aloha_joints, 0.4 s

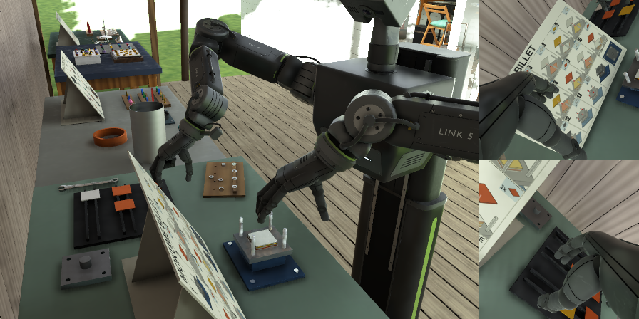R joints 125 52 -131 127 60 -66 94, 488 -210 132, 0 1 -100, 98 -21 0, 56, tips 13 5 105, 20 73 106, 6 74 106, -8 33 56, -18 33 50. L joints 129 67 -113 122 100 -57 14, 458 200 243, 0 0 -100, -77 64 0, 81, tips 13 10 103, 18 -89 104, 3 -90 105, -11 -90 102, -24 -88 86. Torso joints 690. Base. Camera 854 658 619, -49 -76 -42, -84 54 0
[2.258, 1.175, -1.981, 2.123, 1.753, -1.003, 0.251, 1.00, 0.013, 0.010, 0.103, 0.018, -0.089, 0.104, 0.003, -0.090, 0.105, -0.011, -0.090, 0.102, -0.024, -0.088, 0.086, 2.177, 0.914, -2.279, 2.220, 1.045, -1.145, 1.645, 0.69, 0.013, 0.005, 0.105, 0.020, 0.073, 0.106, 0.006, 0.074, 0.106, -0.008, 0.033, 0.056, -0.018, 0.033, 0.050, 0.690, 0.000, 0.000, 0.000]

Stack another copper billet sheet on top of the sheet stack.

[2.257, 1.176, -1.982, 2.125, 1.750, -1.002, 0.252, 1.00, 0.013, 0.010, 0.103, 0.018, -0.089, 0.104, 0.003, -0.090, 0.105, -0.011, -0.090, 0.102, -0.024, -0.088, 0.086, 1.930, 1.083, -2.160, 1.944, 0.969, -0.999, 1.322, 0.69, 0.013, 0.005, 0.105, 0.020, 0.073, 0.106, 0.006, 0.074, 0.106, -0.008, 0.033, 0.056, -0.018, 0.033, 0.049, 0.691, 0.000, 0.000, 0.000]
